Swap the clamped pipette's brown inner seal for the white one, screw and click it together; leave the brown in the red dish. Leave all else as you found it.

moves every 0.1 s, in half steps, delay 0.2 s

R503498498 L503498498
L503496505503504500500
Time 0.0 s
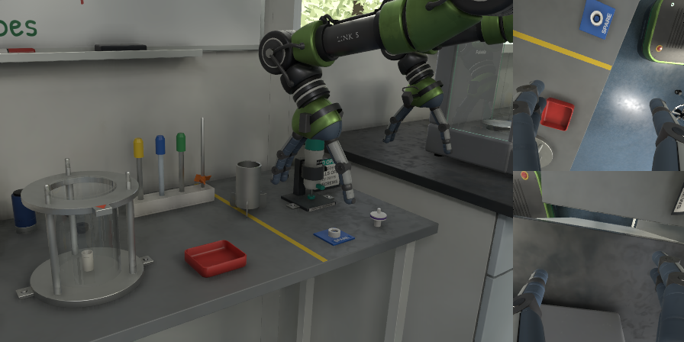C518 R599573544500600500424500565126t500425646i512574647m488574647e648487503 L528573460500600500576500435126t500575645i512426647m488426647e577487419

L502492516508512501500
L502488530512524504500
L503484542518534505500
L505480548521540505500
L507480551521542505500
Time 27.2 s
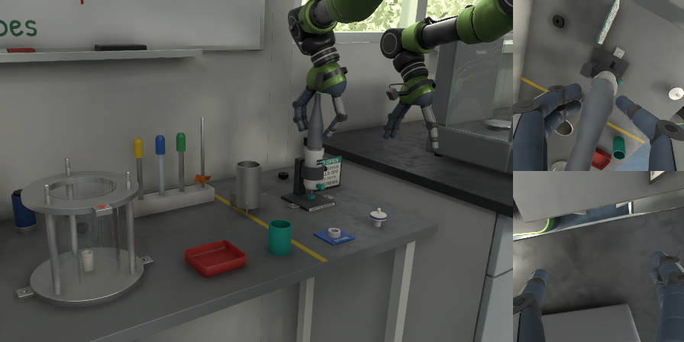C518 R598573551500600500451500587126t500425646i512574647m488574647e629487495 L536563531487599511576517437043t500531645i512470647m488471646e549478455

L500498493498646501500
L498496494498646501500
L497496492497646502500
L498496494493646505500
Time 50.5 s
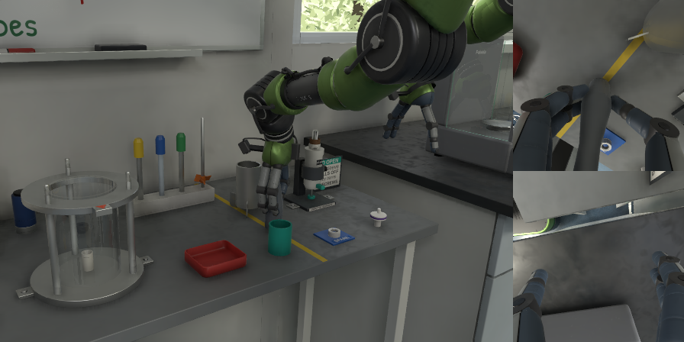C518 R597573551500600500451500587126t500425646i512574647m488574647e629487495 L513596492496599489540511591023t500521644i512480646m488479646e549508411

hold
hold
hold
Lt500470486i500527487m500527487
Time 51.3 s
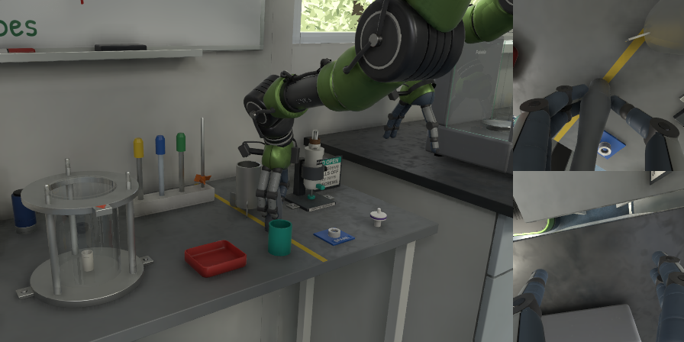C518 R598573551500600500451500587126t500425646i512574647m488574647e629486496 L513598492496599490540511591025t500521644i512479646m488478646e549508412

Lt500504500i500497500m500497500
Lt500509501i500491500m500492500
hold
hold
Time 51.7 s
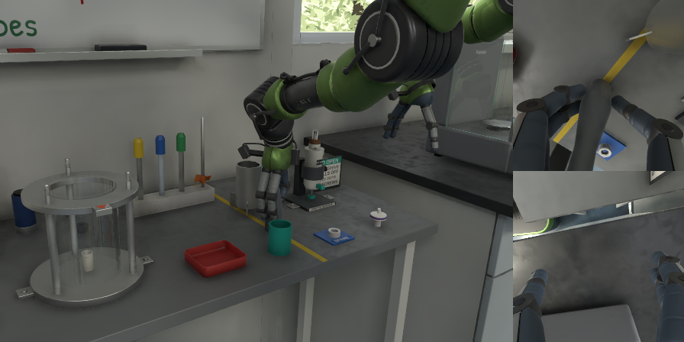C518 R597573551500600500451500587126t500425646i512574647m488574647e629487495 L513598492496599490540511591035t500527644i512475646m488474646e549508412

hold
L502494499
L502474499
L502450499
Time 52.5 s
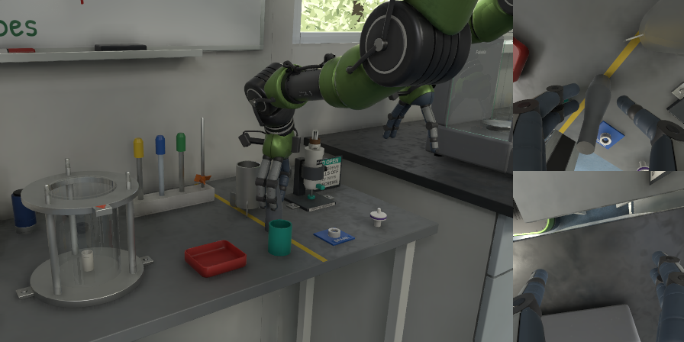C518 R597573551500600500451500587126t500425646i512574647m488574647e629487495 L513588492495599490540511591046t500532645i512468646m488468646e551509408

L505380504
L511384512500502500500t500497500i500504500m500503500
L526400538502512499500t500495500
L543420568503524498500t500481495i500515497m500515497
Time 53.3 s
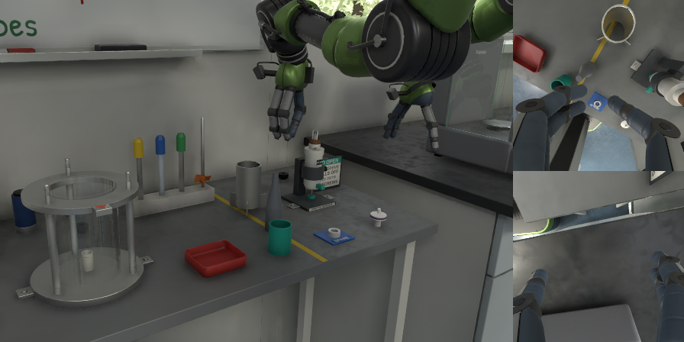C518 R598573551500600500451500587126t500425646i512574647m488574647e629487496 L520558503495600492551509585027t500521643i512477645m488476645e551508413

L572482616505540497500i500492502m500493502
L568490606505536497500
L550518578505526497500
L530546543
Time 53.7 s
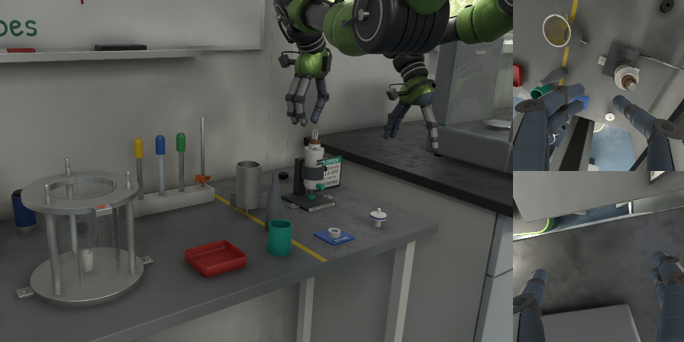C518 R598573551500600500451500587126t500425646i512574647m488574647e629487495 L533555525495600495571507570037t500528645i512473647m488473646e550498433

L513562515
L504562502
L502552499
L500542497
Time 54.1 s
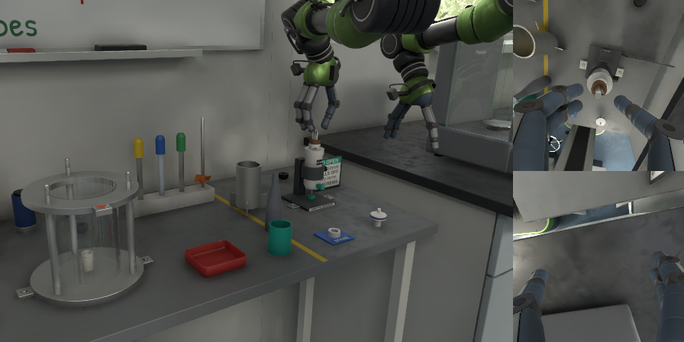C518 R598573551500600500451500587126t500425646i512574647m488574647e629487495 L537562531496600496575506566038t500528645i512473647m488473647e550494438

L500526497
hold
hold
hold
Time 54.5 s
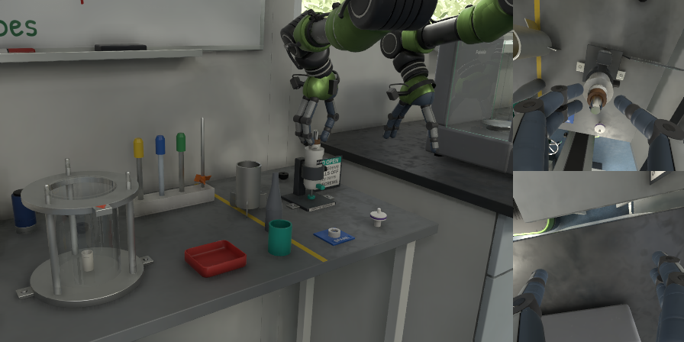C518 R598573551500600500451500587126t500425646i512574647m488574647e629487495 L537569531496600496575505566038t500528645i512473647m488473647e549493440

hold
Lt500492500i500509500m500508500
Lt500488500i500512500m500512500
Lt500488500i500513500m500512500
Lt500496499i500504499m500503499
Lt500483493i500514495m500514495
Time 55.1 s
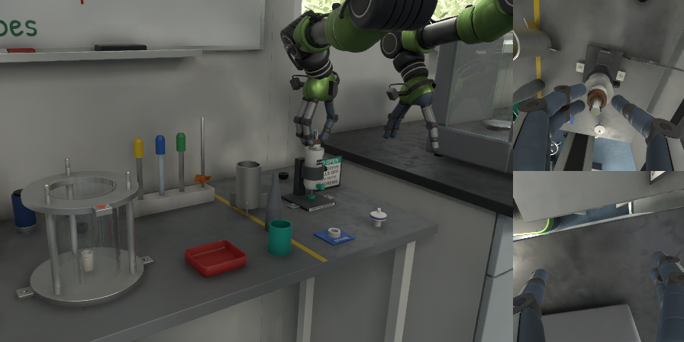C518 R598573551500600500451500587126t500425646i512574647m488574647e629487495 L537569531496600497575505566027t500523645i512479647m488478647e549493440

Lt500469482i500526488m500526488
L500498497t500460472i500533481m500534482
Lt500463474
Li500533481
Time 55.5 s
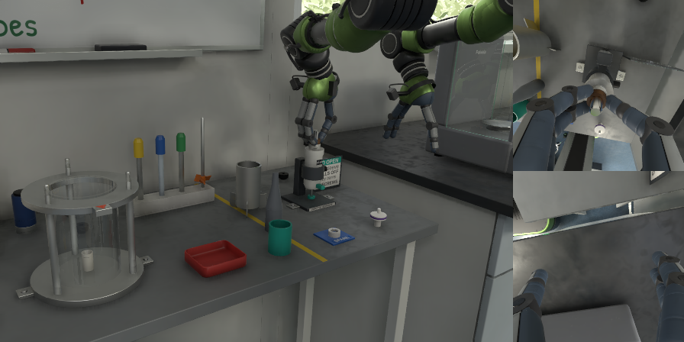C518 R598573551500600500451500587126t500425646i512574647m488574647e629487495 L537569531496600497575505566013t500515644i512486646m488484646e549493440

hold
Lt500464476
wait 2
L499492496
L500488497
L500480497
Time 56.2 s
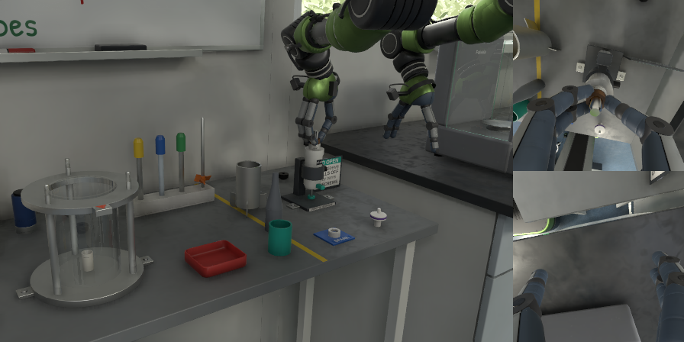C518 R598573551500600500451500587126t500425646i512574647m488574647e629487495 L537569531496600496575506566011t500514643i512486646m488485646e549493440

L500474497
L499466496
L499468496
L499470496
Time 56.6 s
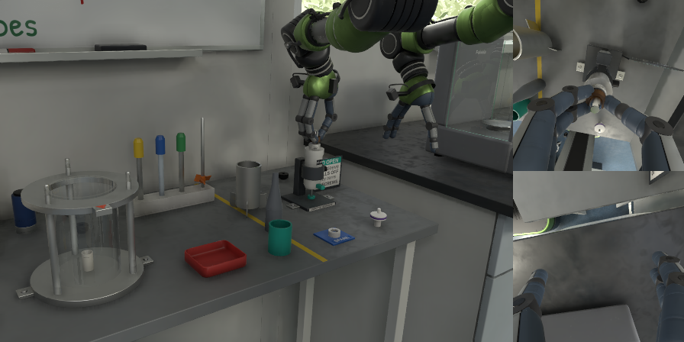C518 R598573551500600500451500587126t500425646i512574647m488574647e629487495 L537567531496600497575505566010t500514643i512486646m488486645e550494439

L498472497
L499472498
L500472497
L500472497
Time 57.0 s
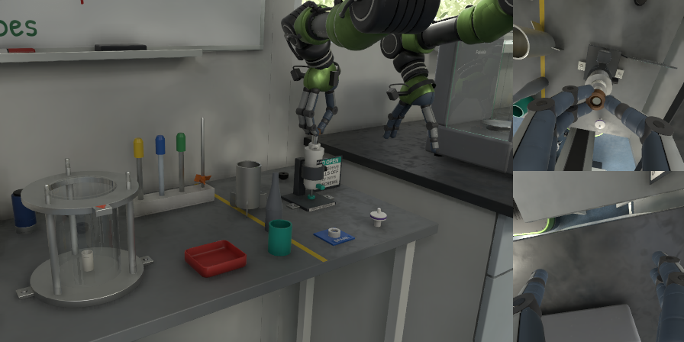C518 R598573551500600500451500587126t500425646i512574647m488574647e629487495 L537563531496600497575505566010t500514643i512486646m488486645e550494439

L501476494
L500480497
L500482497
hold
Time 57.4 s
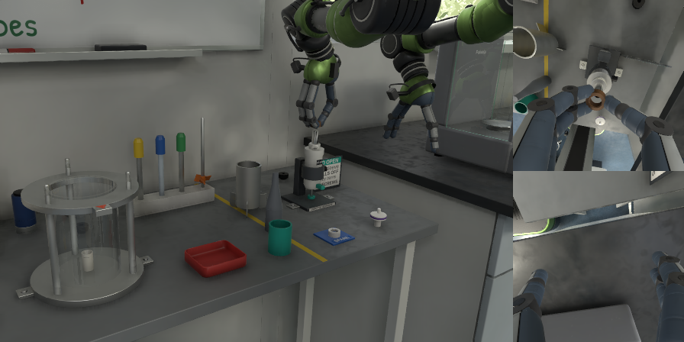C518 R598573551500600500451500587126t500425646i512574647m488574647e629487495 L536559531496600497575505566010t500514643i512486646m488486645e550495438

Lt500465477i500534480
hold
hold
L497478492t500469481i500530483m500528485
L491464484500498500500t500474486i500526487m500523488
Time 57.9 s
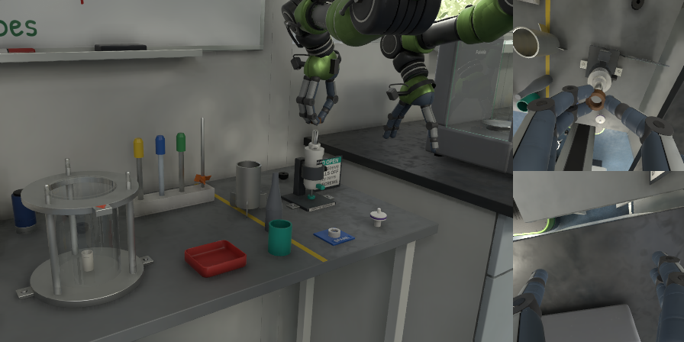C518 R598573551500600500451500587126t500425646i512574647m488574647e629487495 L537557531496600497575505566010t500514643i512486646m488486645e550495438

L472470454500490500500t500479490i500521490m500519491
L451496420500480500500t500484494i500517492m500515494
L434518395500472500500t500487496i500515494m500513495
L427530385500470500500t500488496i500513494m500511496
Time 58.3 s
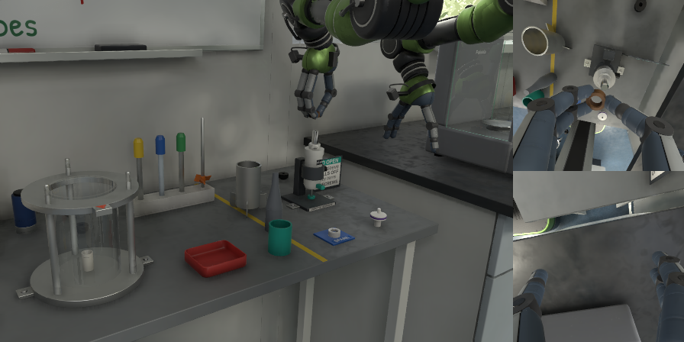C518 R598573551500600500451500587126t500425646i512574647m488574647e629487495 L533554526496600497572505569011t500515643i512486646m488486645e550498433

L425534384500470500500t500488496i500512495m500509496
L427536385498472501500t500489496i500511496
L427536385498472501500i500510496m500508497
L428536387498472501500t500489496
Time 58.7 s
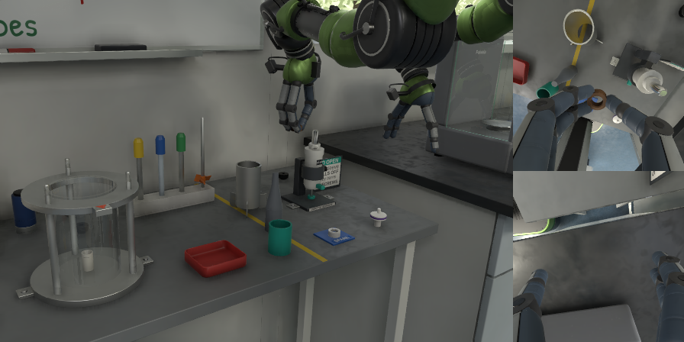C518 R598573551500600500451500587126t500425646i512574647m488574647e629487495 L522558509497600497561504579012t500516645i512486646m488486645e549505421

L428536384500470500500m500507497
L428536384500470500500t500490496i500509496
L428536384500470500500
L427536385498472501500m500507498
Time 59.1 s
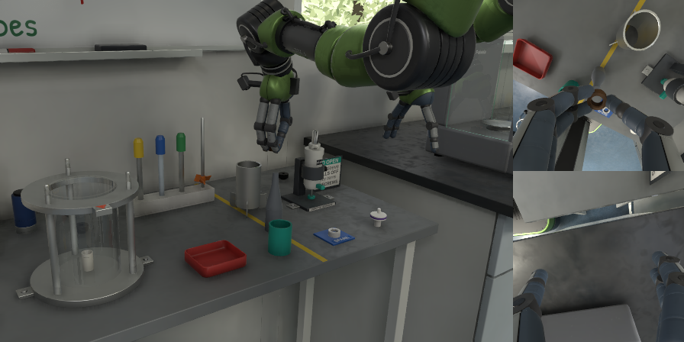C518 R598573551500600500451500587126t500425646i512574647m488574647e629487495 L510564491498600496547505588013t500516645i512486646m488486645e551510407

L427536385498472501500t500490497
L427536385498470501500
L429540389498470501500
L432548394498470501500
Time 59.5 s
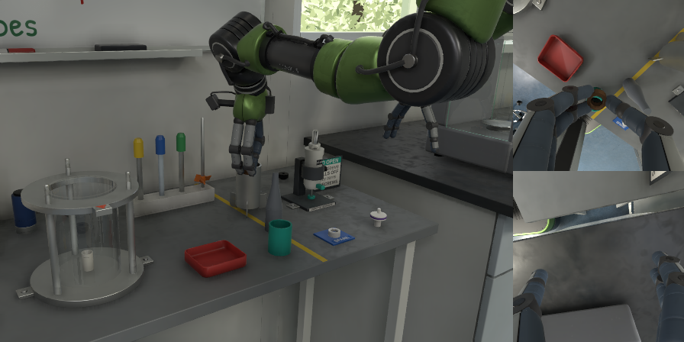C518 R598573551500600500451500587126t500425646i512574647m488574647e629487496 L496571470499600495530505595013t500516645i512486646m488486646e554512395

L448564416498478501500
L467576443
L485576472
L494566487
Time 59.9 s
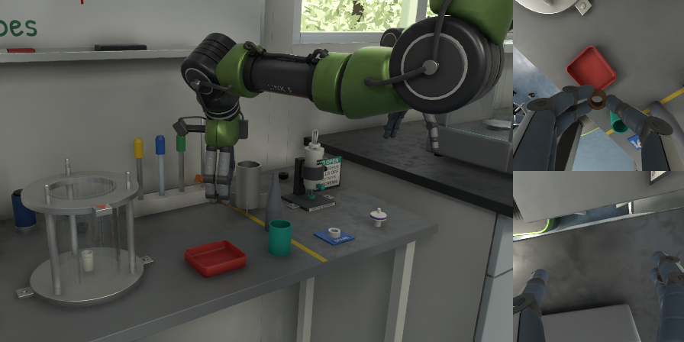C518 R597573551500600500451500587126t500425646i512574647m488574647e629487496 L487581455500600495516505598013t500516645i512486646m488486646e554513391

L499544496
hold
L503506498501500502500
hold
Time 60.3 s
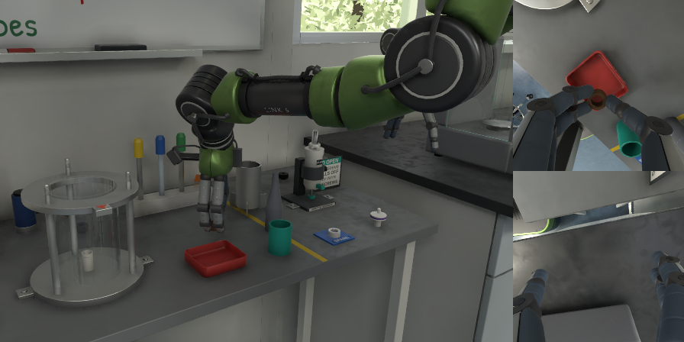C518 R597573551500600500451500587126t500425646i512574647m488574647e629486496 L486590454500600494516506599013t500516645i512486646m488486646e553513392

hold
hold
hold
hold
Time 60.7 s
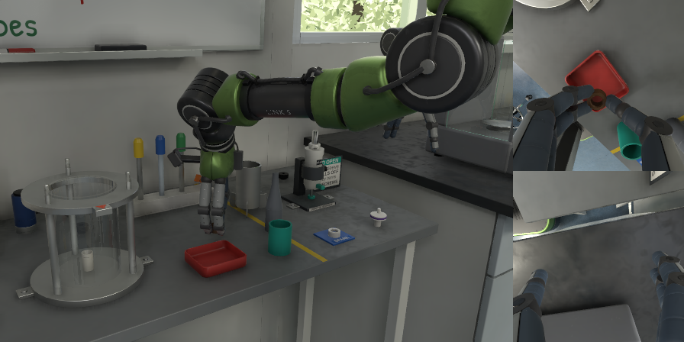C518 R597573551500600500451500587126t500425646i512574647m488574647e629487496 L486590454499600495516505599013t500516645i512486646m488486646e553513392

L501500502
hold
L501500502
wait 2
L502498499
hold
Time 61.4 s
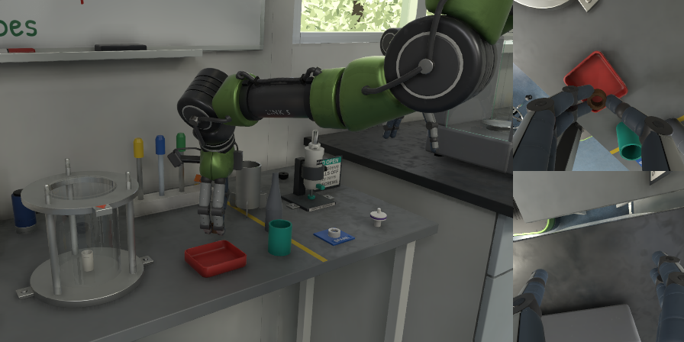C518 R597573551500600500451500587126t500425646i512574647m488574647e629487496 L486590454499600495516505599013t500516645i512486646m488486646e553513392

L502506499
L502520496t500490496i500508497
L502538496
L501552494500502500500
L501554494
L499546496
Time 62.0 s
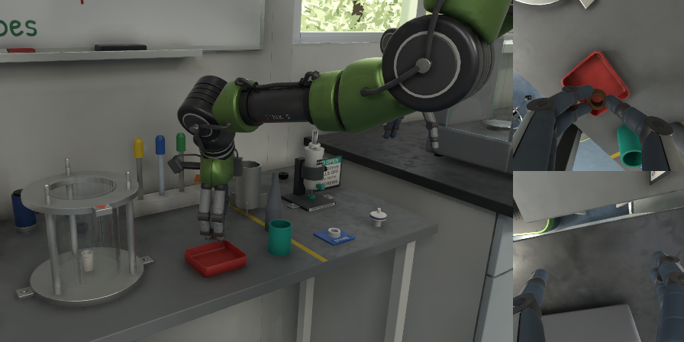C518 R598573551500600500451500587126t500425646i512574647m488574647e629487496 L486595454499600495516505599013t500516645i512486646m488486646e552512393

L500536497
L502526499
L502518499
hold
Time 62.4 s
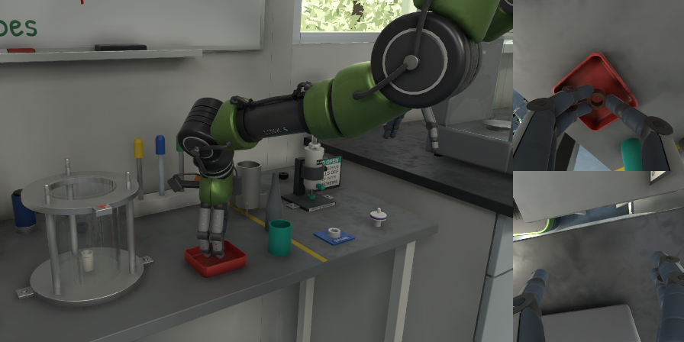C518 R597573551500600500451500587126t500425646i512574647m488574647e629487496 L486602454499600495517505598013t500516645i512486646m488486646e550512394

hold
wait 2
Lt500495499i500504499m500504499
Lt500499500i500501500m500501500
Lt500502500i500499500m500499500
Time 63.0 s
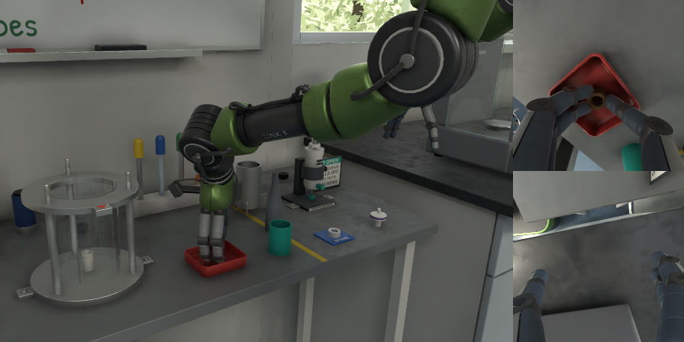C518 R597573551500600500451500587126t500425646i512574647m488574647e629487496 L486604454499600495517505598013t500516645i512486646m488486646e549512395

Lt500503500i500498500m500497500
Li500497500m500496500
hold
hold
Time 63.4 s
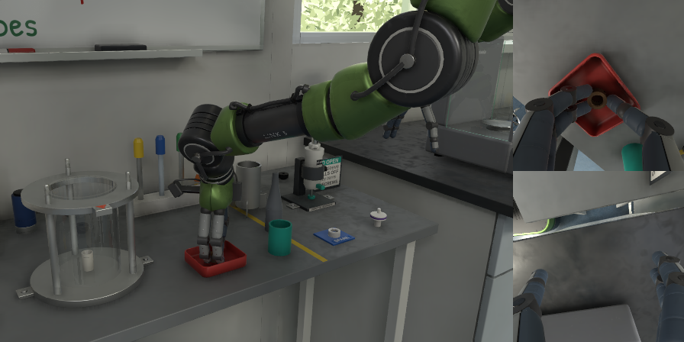C518 R597573551500600500451500587126t500425646i512574647m488574647e629487496 L486604454499600495517505598017t500518645i512484646m488484646e549512395

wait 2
L502496499
L502492499
L502490499t500501500i500499500m500499500
L502478499t500502500
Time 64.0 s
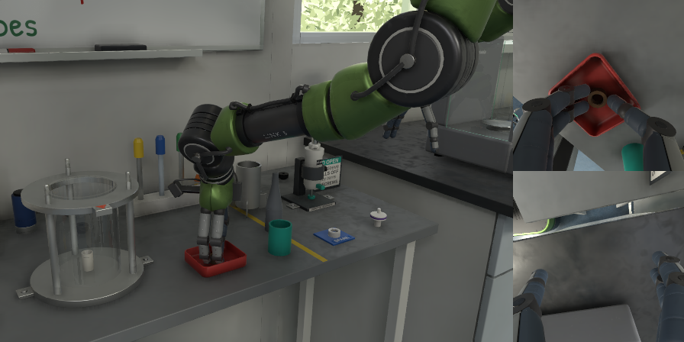C518 R597573551500600500451500587126t500425646i512574647m488574647e629487496 L486604454499600495517505598021t500519645i512481646m488481646e549512395

L502462499
L502438499i500499500m500499500
L503416498i500499500
L511402502t500502500i500497500m500498500
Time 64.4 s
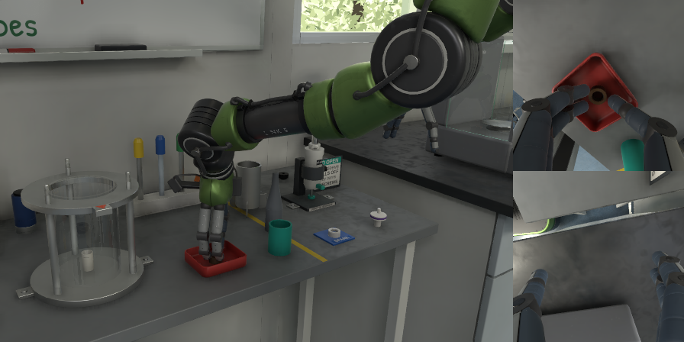C518 R597573551500600500451500587126t500425646i512574647m488574647e629487496 L486600454499600495517505598023t500521645i512480646m488480646e551512393

L524400510500502500500m500498500
L549414524500512500500
L575436537500524500500
L599462550500534500500
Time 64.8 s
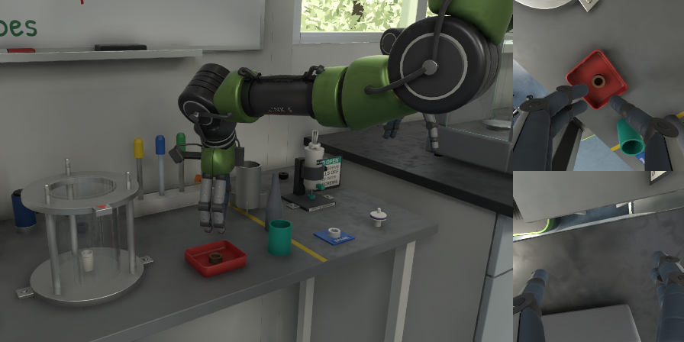C518 R597573551500600500451500587126t500425646i512574647m488574647e629487496 L488584455499600495518505598027t500523645i512478647m488479646e556513390

L611480557500538500500
L616492560499538498500
L616498560499538498500
L619500561500538497500
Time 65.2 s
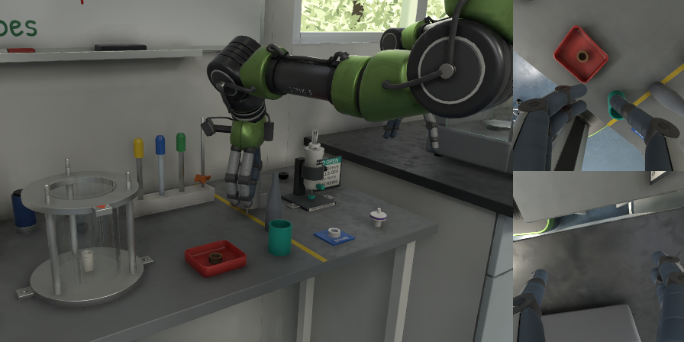C518 R598573551500600500451500587126t500425646i512574647m488574647e629486496 L503578463497600495535506594028t500523645i512478647m488478646e561513389

L617500559502538499500
L619500561502536499500
L619500561502538499500
L611512557502536499500
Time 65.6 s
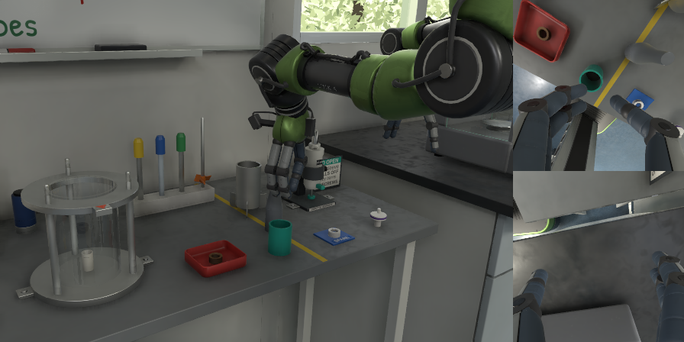C518 R598573551500600500451500587126t500425646i512574647m488574647e629486496 L520578472497600495552506585028t500523645i512477647m488478646e562514389

L598528549502532499500
L573550537502524499500
L545570522
L523578508
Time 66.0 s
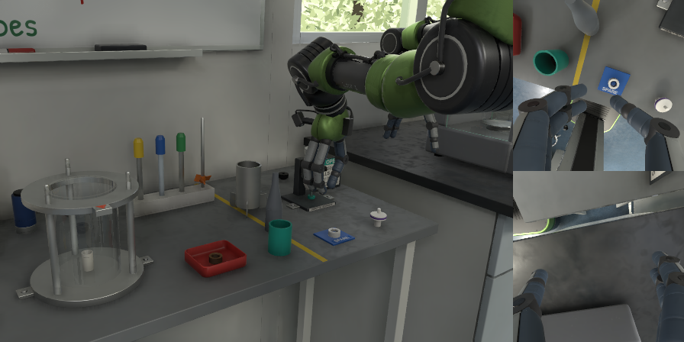C518 R598573551500600500451500587126t500425646i512574647m488574647e629486496 L538580482496600496568506573028t500523645i512477647m488478646e562513392

L508572501
L502554499
L500532497
hold
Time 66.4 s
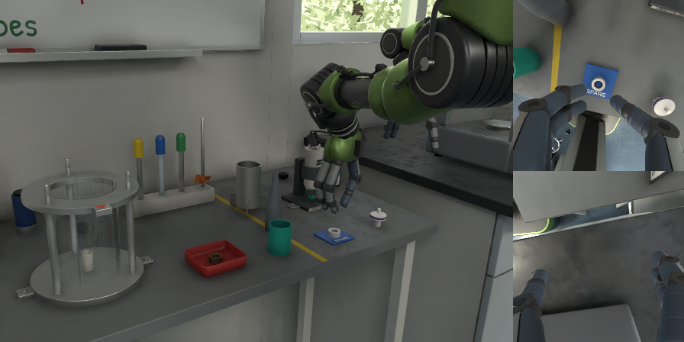C518 R598573551500600500451500587126t500425646i512574647m488574647e629487496 L544593485496600496573505569028t500523645i512477647m488478646e561513396

hold
hold
L500508497502500499500
L499520496502498496500
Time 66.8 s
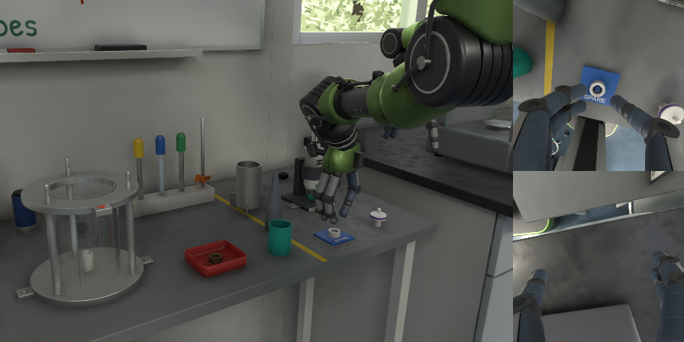C518 R598573551500600500451500587126t500425646i512574647m488574647e629487496 L544596485496600497573505569028t500523645i512477647m488478646e561513397

L497530495504498495500
L497534495
L498530497
L500524497502500499500
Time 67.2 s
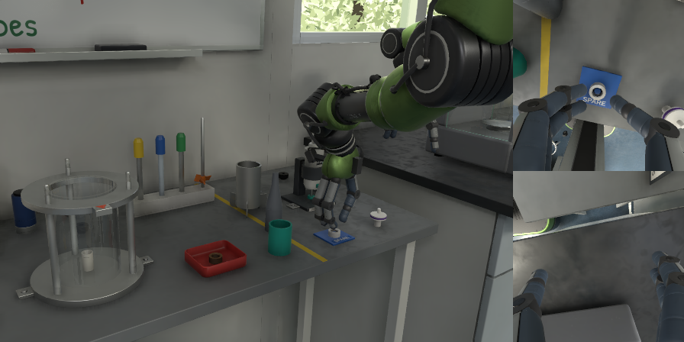C518 R598573551500600500451500587126t500425646i512574647m488574647e629487496 L544600484498600498572503569028t500523645i512477647m488478646e560513397

L500518497
L500514497
hold
L502504499
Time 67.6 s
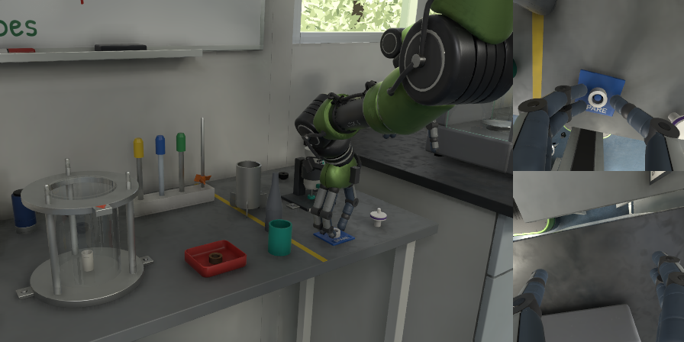C518 R598573551500600500451500587126t500425646i512574647m488574647e629487496 L543603484499600499572502569028t500523645i512477647m488478646e560512398

hold
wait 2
Lt500496501i500505500m500505500
hold
Li500505500
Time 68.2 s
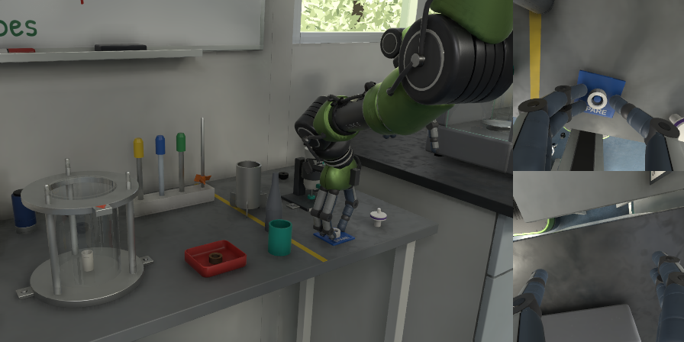C518 R598573551500600500451500587126t500425646i512574647m488574647e629486496 L544604484499600499572501569027t500522645i512478647m488478646e560512399

Lt500495500i500505500m500505500
Lt500494500i500505500m500505500
Lt500494500i500505500
Lt500500499i500505500m500499500
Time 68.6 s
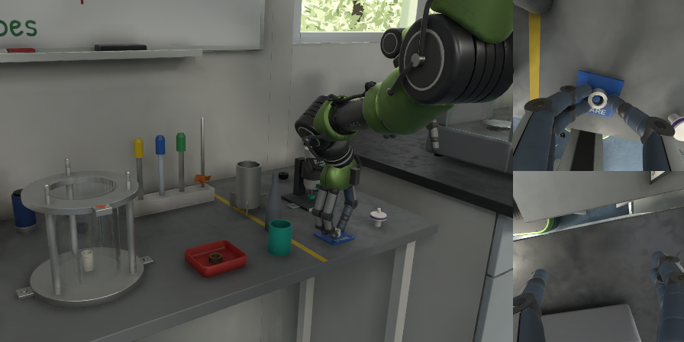C518 R598573551500600500451500587126t500425646i512574647m488574647e629486496 L544604485499600499572501569018t500519646i512484647m488483647e560512399

Lt500496498i500502499m500503499
Lt500492497i500503498m500506498
Lt500489496i500505497m500508497
hold
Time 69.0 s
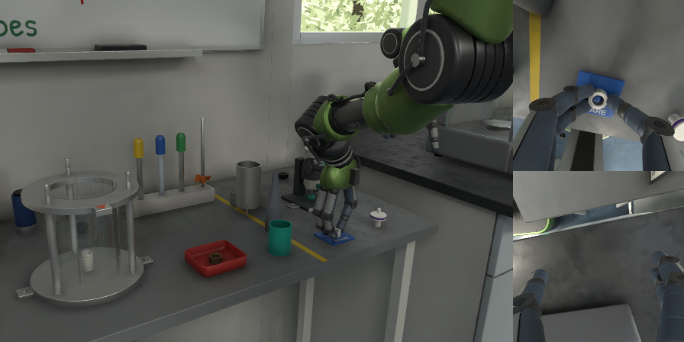C518 R598573551500600500451500587126t500425646i512574647m488574647e629486496 L544604485499600499572501569016t500518645i512486647m488484647e560512399

Lt500491497m500508497
hold
hold
L500490497t500489497i500507498m500510497
L500476497t500489496i500508497m500511496
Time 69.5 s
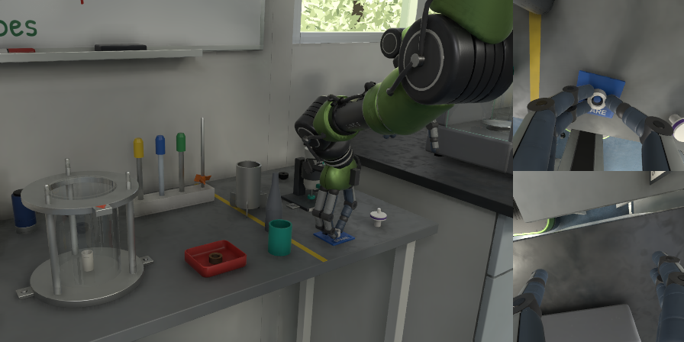C518 R598573551500600500451500587126t500425646i512574647m488574647e629487496 L544604484499600499572502569014t500516645i512486646m488484647e560512399

L500460497
L500448497
L502442496
L502438499
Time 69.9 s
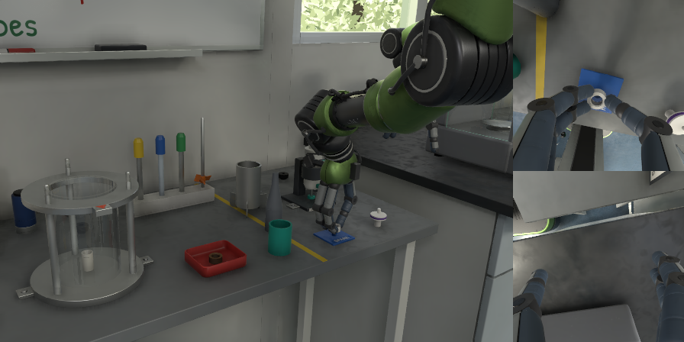C518 R598573551500600500451500587126t500425646i512574647m488574647e629487496 L543599484499600499572502569013t500516645i512486646m488484647e561513397

L502440499
L500440497
L500440497
L500438500
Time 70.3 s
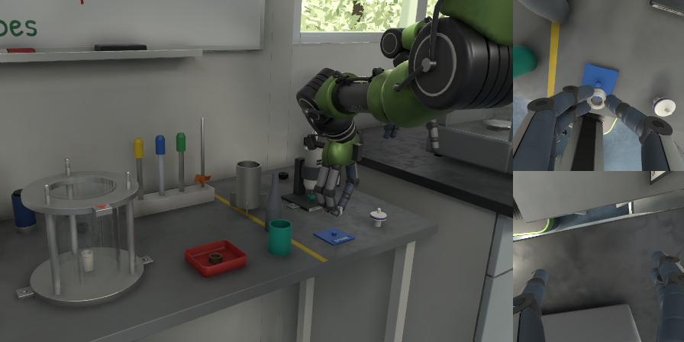C518 R598573551500600500451500587126t500425646i512574647m488574647e629487496 L544591484499600499572502569013t500516645i512486646m488484647e562513394

L501440502
L501440504
L499442508
L498442514
